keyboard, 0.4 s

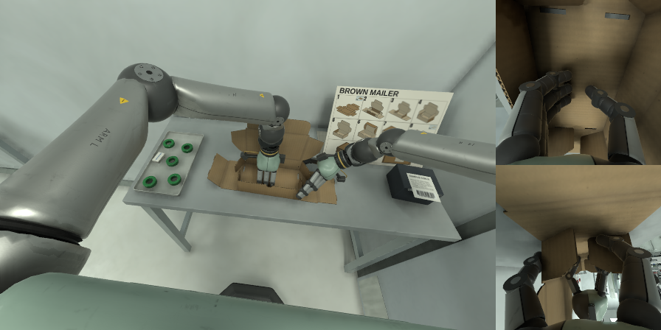R 196 586 414, -69 71 9, -16 -4 -99, 126, tips 0 -63 145, 23 35 146, 0 89 139, -23 99 132. L 73 598 421, 2 100 0, 19 0 98, 19, tips 0 20 145, 23 -18 146, 0 -17 147, -23 -18 146. Base. Camera 619, 0 78 63, 100 0 0

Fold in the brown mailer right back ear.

R> x4 thumb 0 -36 -3 index 0 -1 -1 L> z3 thumb 0 -1 -1 index 0 -1 1 middle 0 0 1
